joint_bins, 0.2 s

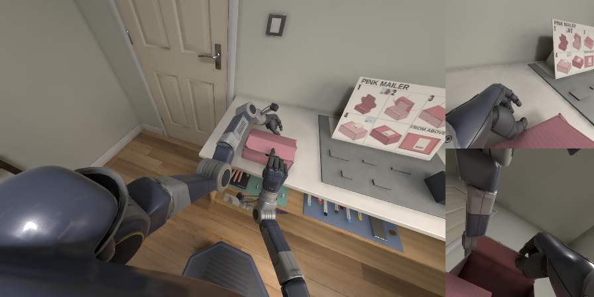R joints -56 3 25 71 -164 -68 155, 501 -14 135, 97 13 19, -18 -4 98, 0, tips 15 49 121, 16 60 127, 6 45 63, -10 43 56, -22 42 51. L joints -14 57 17 38 28 -58 1, 710 -28 69, -7 -67 -74, -99 11 -1, 13, tips 15 -32 123, 15 -75 126, 7 -44 74, -10 -41 66, -21 -39 59. Torso joints 510. Base. Head 22 50. Camera 103 29 587, 59 24 -77, 38 -93 0

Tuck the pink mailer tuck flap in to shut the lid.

182 136 76 120 129 128 130 1 128 128 128 128 128 128 128 128 128 128 128 128 128 128 128 128 128 128 129 128 128 128 103 128 133 128 128 128 128 128 128 128 128 128 128 128 128 128 128 128 128 128 128 128
